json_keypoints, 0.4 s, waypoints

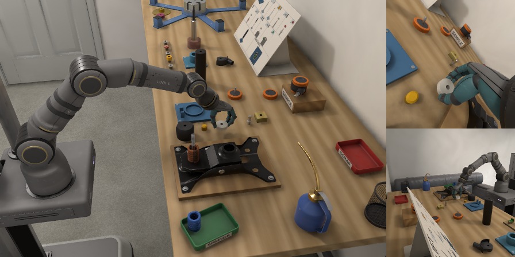R 630 118 44, -1 0 -100, 98 19 -1, 34, tips 13 15 104, 20 61 106, 6 61 105. Base. Camera 392 -816 817, 11 76 -64, 99 -15 -1
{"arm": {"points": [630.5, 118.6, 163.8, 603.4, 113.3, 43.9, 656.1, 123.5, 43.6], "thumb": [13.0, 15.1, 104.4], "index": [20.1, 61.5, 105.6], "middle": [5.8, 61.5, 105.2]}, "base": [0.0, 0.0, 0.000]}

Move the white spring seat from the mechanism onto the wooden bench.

{"arm": {"points": [629.6, 117.8, 132.7, 609.7, 113.8, 12.8, 648.7, 121.9, 12.7], "thumb": [13.0, 19.1, 104.4], "index": [20.1, 59.5, 105.6], "middle": [5.8, 59.5, 105.2]}, "base": [-0.1, -0.1, 0.000]}
